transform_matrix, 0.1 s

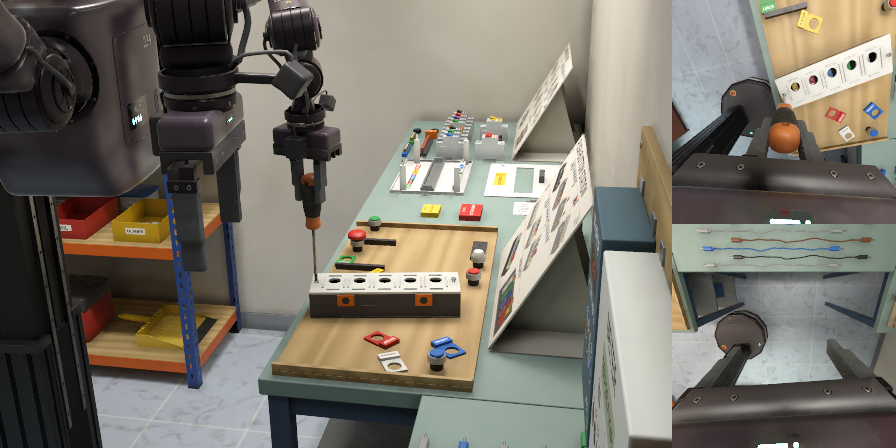R 381 -483 428, 0 0 -100, 0 -100 0, 110. L 343 194 232, 0 2 -100, 93 -38 0, 31. Base. Camera 612 -1199 711, -15 92 -35, 99 14 -4
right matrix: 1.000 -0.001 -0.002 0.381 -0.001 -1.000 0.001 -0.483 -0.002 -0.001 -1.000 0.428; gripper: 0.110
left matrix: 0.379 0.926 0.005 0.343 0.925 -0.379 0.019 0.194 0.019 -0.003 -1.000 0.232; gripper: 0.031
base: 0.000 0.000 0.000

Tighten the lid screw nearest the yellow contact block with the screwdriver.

right matrix: 1.000 -0.001 -0.002 0.380 -0.001 -1.000 0.002 -0.483 -0.002 -0.002 -1.000 0.427
left matrix: -0.118 0.993 -0.001 0.346 0.993 0.118 0.013 0.194 0.013 0.001 -1.000 0.232; gripper: 0.022
